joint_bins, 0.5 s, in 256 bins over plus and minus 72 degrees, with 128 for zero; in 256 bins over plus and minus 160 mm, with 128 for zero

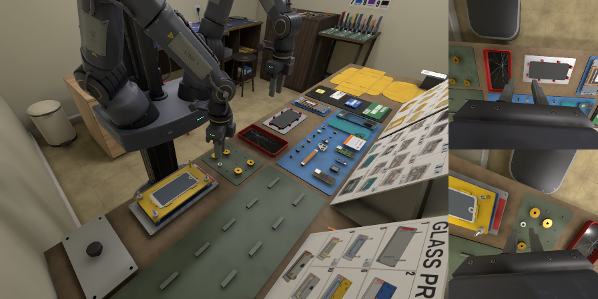R joints -23 46 8 112 -38 40 36, 374 -17 74, 0 0 -100, -44 90 0, 23. L joints 1 8 -10 120 -24 50 3, 349 301 172, 0 0 -100, 1 100 0, 35. Torso joints 512. Base. Camera 755 -377 533, -54 54 -65, 70 72 1

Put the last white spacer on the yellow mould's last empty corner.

129 132 128 128 124 125 131 54 128 128 128 128 128 128 128 81 128 128 128 128
